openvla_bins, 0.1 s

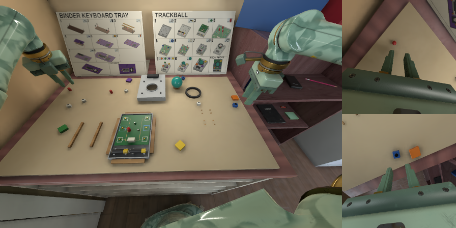R 294 -61 437, 0 62 79, 19 -77 61, 31. L -453 -138 495, -9 49 87, 85 -42 33, 24. Base. Head -16 51. Camera 364, 0 -63 -78

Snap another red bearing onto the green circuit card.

128 128 128 128 128 128 71 128 129 129 128 128 128 57 128 128 128 128 128
